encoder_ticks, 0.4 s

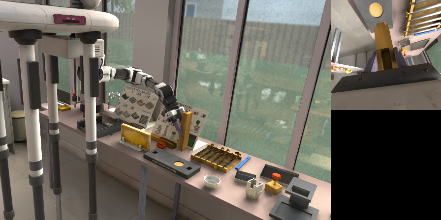R joints -11 82 98 126 -61 -56 -30, 473 -441 209, 0 -60 -80, 100 -1 1, 43. Torso joints 663. Base. Camera -623 -1099 733, 77 55 -31, 60 -79 8
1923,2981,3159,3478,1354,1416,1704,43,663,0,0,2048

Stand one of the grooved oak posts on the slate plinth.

2003,2902,3209,3381,1459,1474,1694,32,663,0,0,2048
